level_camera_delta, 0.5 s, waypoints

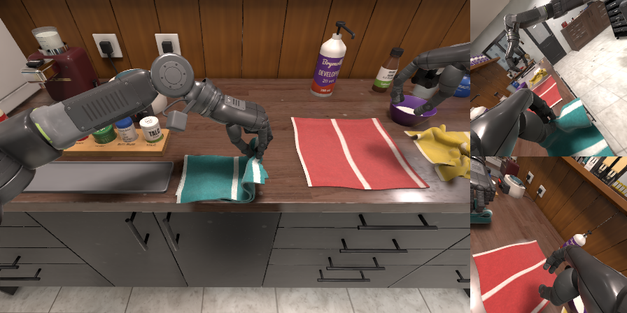R 354 239 401, -5 100 8, -49 -10 86, 29, tips 15 25 124, 24 69 125, 6 69 125, -10 40 66, -21 39 59. L 43 329 351, 26 96 0, -96 26 2, 0, tips 14 -36 124, 22 -52 125, 3 -51 125, -10 -43 56, -22 -42 51. Base. Head 0 39. Camera 1331, 0 70 72, 100 0 0

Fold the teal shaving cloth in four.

R500500500500500500501t500499500r500500500l501500500 L470486501499500472499t504470487i498515493m502512493r500500500l501501501 B500500500
